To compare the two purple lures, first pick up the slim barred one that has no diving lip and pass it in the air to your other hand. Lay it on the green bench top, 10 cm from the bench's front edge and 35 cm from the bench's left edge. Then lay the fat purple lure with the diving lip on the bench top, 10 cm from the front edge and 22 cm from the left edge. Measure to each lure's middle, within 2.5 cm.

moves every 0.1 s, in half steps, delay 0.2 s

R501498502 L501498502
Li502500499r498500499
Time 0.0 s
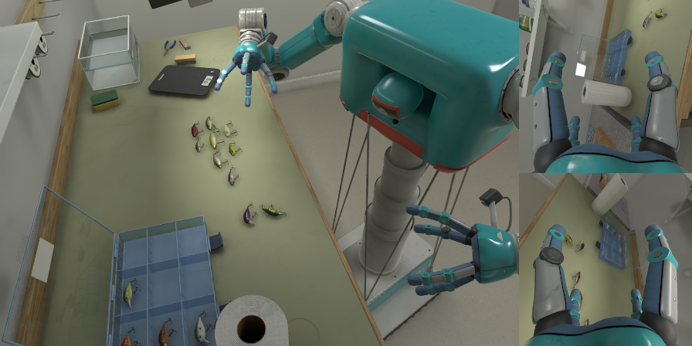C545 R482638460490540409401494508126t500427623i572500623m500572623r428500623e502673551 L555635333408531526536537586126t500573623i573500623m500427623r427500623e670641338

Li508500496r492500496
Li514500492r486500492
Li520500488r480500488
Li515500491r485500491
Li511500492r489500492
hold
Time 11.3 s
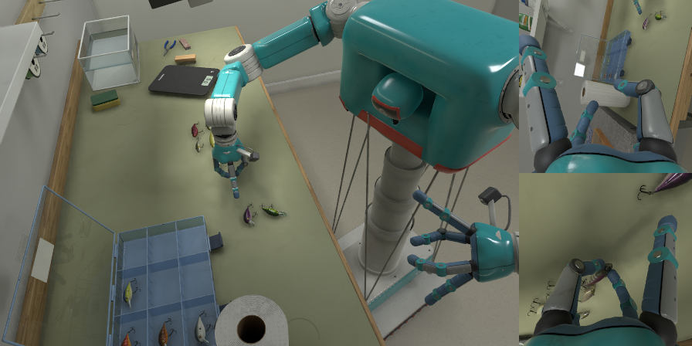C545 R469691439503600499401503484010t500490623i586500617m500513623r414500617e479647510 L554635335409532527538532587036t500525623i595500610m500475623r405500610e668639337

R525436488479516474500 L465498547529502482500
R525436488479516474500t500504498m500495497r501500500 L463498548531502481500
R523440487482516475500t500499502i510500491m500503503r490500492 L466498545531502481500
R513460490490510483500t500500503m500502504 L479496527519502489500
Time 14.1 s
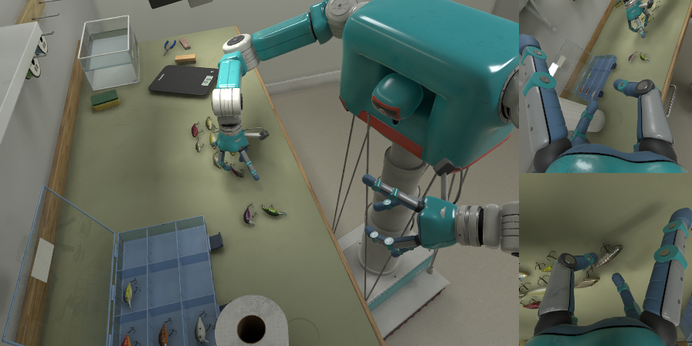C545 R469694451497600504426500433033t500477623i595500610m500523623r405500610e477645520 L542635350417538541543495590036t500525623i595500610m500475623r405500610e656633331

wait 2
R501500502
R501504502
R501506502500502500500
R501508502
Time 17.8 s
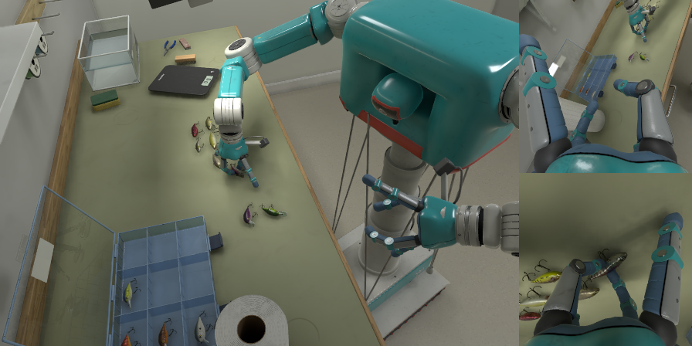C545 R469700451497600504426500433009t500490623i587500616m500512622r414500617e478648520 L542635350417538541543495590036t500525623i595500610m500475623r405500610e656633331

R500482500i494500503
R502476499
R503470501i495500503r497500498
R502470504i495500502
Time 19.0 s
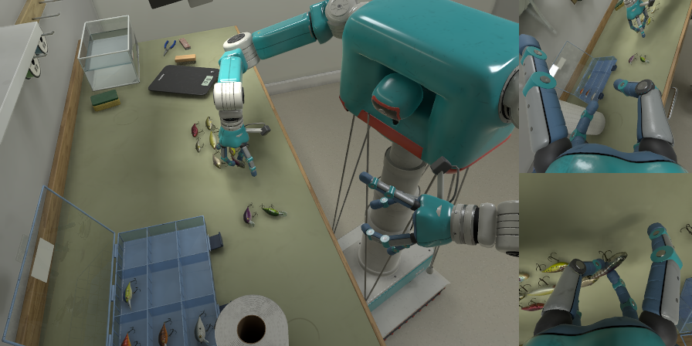C545 R472688450498600493427494432009t500490623i575500622m500512622r418500620e478644526 L539635352417536543544495589036t500525623i595500610m500475623r405500610e653635330

R526436479465496487500 L469494532502506508500
R522436477467496486500 L467494537503508507500
R519436474468496484500 L465496538504508509500
R519438469467496482500 L465496538502508510500
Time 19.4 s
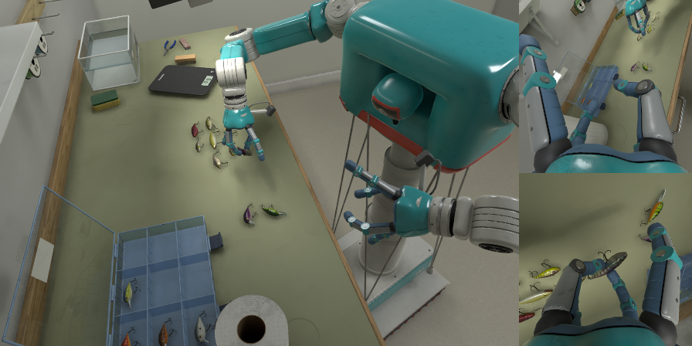C545 R478675445507594467427483433009t500490623i575500622m500512622r418500619e478644531 L532634359417530548549497587036t500525623i595500610m500475623r405500610e644640329

R517440466467496482500 L466494540502508510500
R516442464469498481500 L466494540502508510500
R515446462469498481500 L466496540503508512500
R515450462470496479500 L467496539503508512500
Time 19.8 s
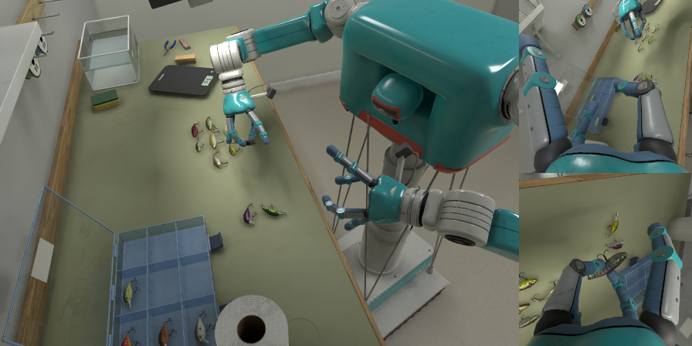C545 R482661437520582446426476437009t500490623i575500622m500512622r418500619e479646531 L524633368419523554555498584036t500525623i595500610m500475623r405500610e634645330

R515452460472496478500 L467496539502508510500
R515454460472496478500 L467496542502510510500
R516458459471496476500 L467496542503510512500
R516464459473496475500 L468498541505508511500
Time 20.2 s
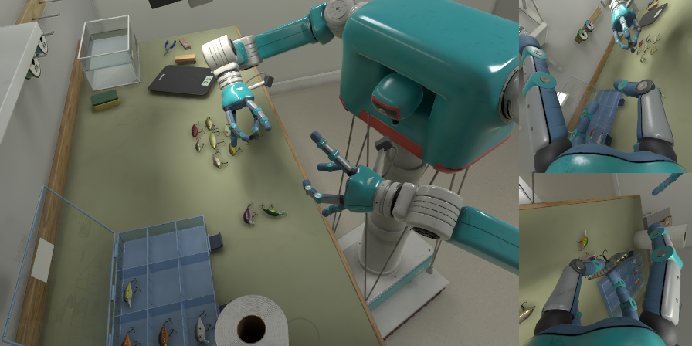C545 R485650428533564430424475441009t500490623i575500622m500512622r418500619e480651526 L516633377421516559560501580036t500525623i595500610m500475623r405500610e624651332

R516466459475496474500t500512493m500486493 L470496540504508509500
R516470459474496472500 L471496538502508510500
R516476459474496472500 L473496537502508510500
R517480461477496473500 L476496533502508508500
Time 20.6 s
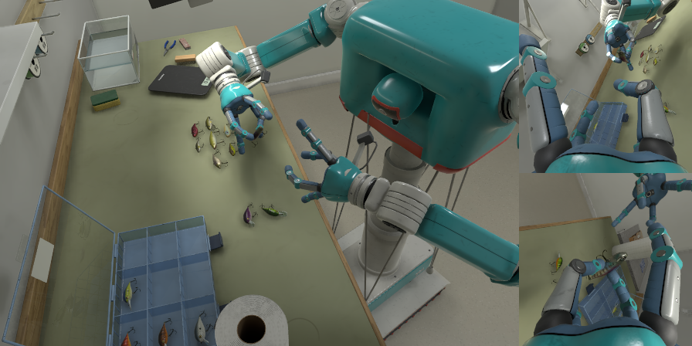C545 R488642418545541421421478443009t500490623i575500622m500512622r418500619e483658518 L509633386424508565565504576036t500525623i595500610m500475623r405500610e614656336

R518484463477496473500 L480496529502506508500
R520488467479496474500 L484498527503506507500
R520492471483496477500 L487498524503504505500
R516494477485496483500 L489498518500504504500
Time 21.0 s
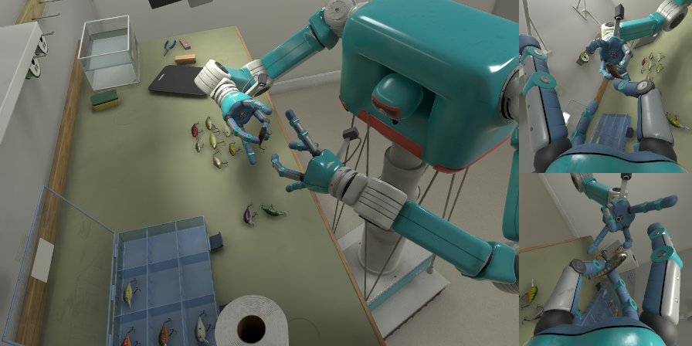C545 R492638409554516417418484444009t500490623i575500622m500512623r417500619e489666510 L504632393428502569569507572036t500525623i595500610m500475623r405500610e606660341

R513496485489498485500 L491498515500504504500
R507498492494498492500 L495498509
L500496504
hold
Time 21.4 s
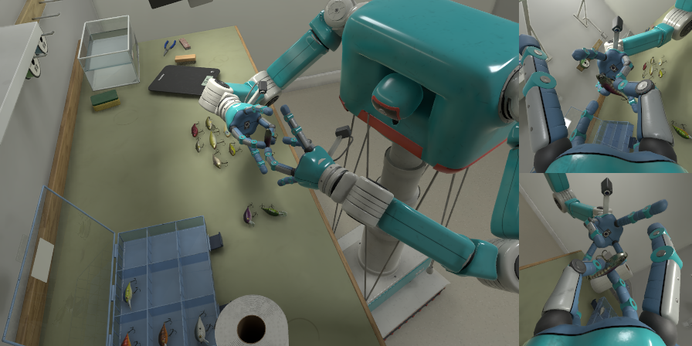C545 R495637404556500417418490444009t500490623i575500622m500512623r417500619e493670505 L501633397430499571571509570036t500525623i595500610m500475623r405500610e603662344

hold
hold
L503496503500494500500
L505494506501490502500
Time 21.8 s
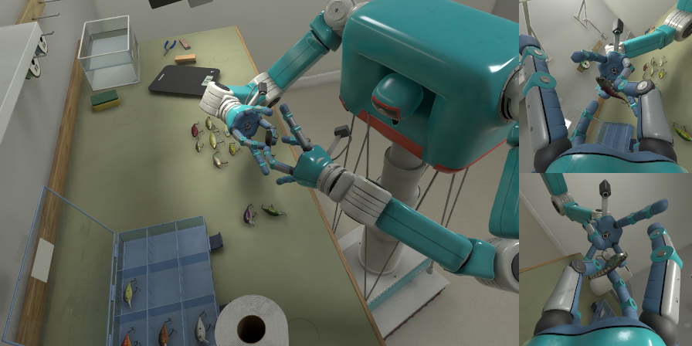C545 R495637404557500418418490443009t500490623i575500622m500512623r417500619e493670505 L501633397430499571571509570036t500525623i595500610m500475623r405500610e603662343

L504492509499488503500
L504494509498486501500e512472479
L502492510498484501500e511468477
L501492513499484503500e504474485
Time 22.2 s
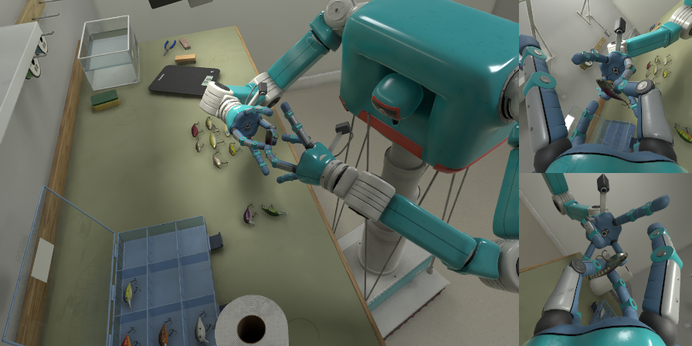C545 R495637404557500418418490443009t500490623i575500622m500512623r417500619e493670505 L501632398425499566565510575036t500525623i595500610m500475623r405500610e605658340

L497492517499488503500e494490496
L491492518501492502500e484504508
L487494515501494502500e482510513
L485494511e484508512
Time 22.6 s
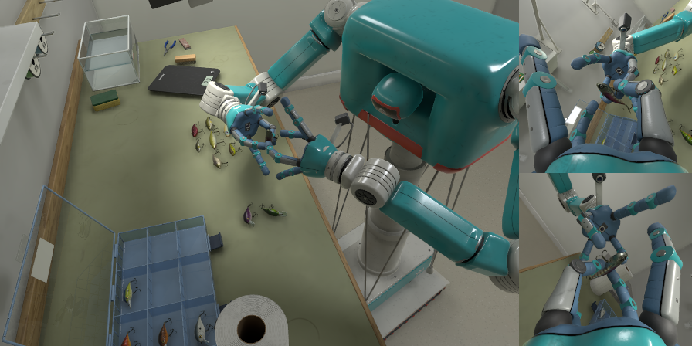C545 R495638404557500418418490443009t500490623i575500622m500512623r417500619e493670505 L500631401418498558557512581036t500525623i595500610m500475623r405500610e604656339

L492496506
hold
hold
Lt500495500i501500499m500505500r499500499
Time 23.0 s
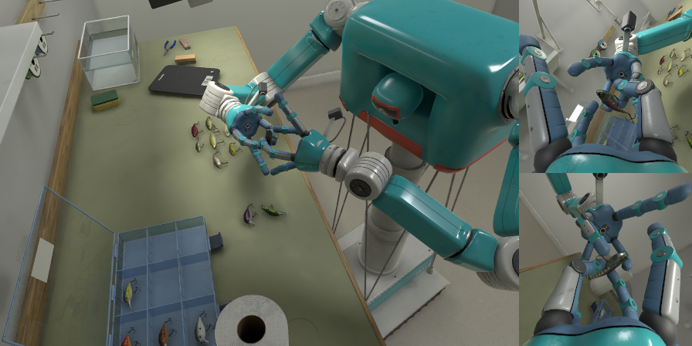C545 R495637404557500418418490443009t500490623i575500622m500512623r417500619e493670505 L498630403417497556555512582036t500525623i595500610m500475623r405500610e602657341

hold
Lt500495500m500505500
Lt500495500m500505500
Lt500495500m500505500
Lt500495500m500505500
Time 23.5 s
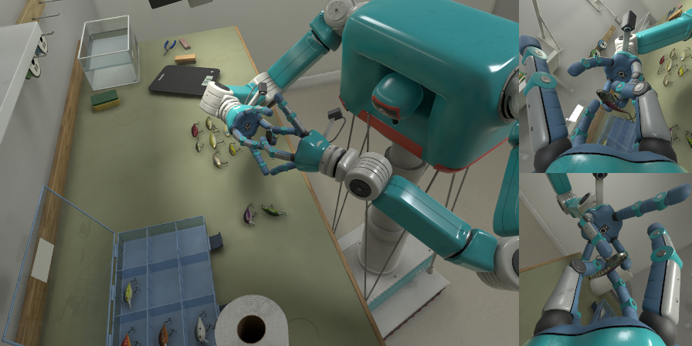C545 R495637404557500418418490443009t500490623i575500622m500512623r417500619e493670505 L498630403417497556555512582026t500519623i595500610m500480623r405500610e602657341

Lt500495500m500505500
Lt500495500m500505500
Lt500495500m500501500
Lt500495500
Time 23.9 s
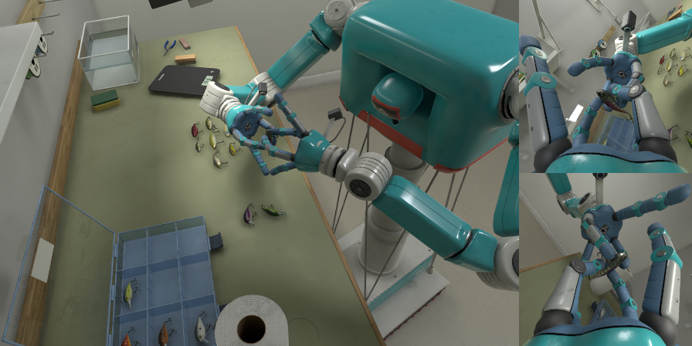C545 R495637404557500418418490443009t500490623i575500622m500512623r417500619e493670505 L498630403417497556555512582015t500513623i595500610m500485624r405500610e602657341

Lt500497498m500506497
Lt500495496i499500501m500512494r501500501
Lt500498498i497500502m500510496r503500502
Li497500503m500508497r503500503
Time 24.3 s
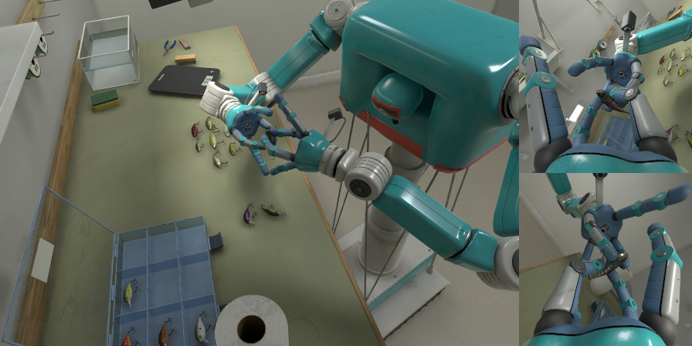C545 R495637404557500418418490443009t500490623i575500622m500513623r417500619e493670505 L498630403417497556555512582012t500511624i595500610m500485624r405500610e602657341

Lt500497499m500507498
Lt500496498i496500503r504500503
Li497500502m500506497r503500502
Rt500506497m500492497r499500499
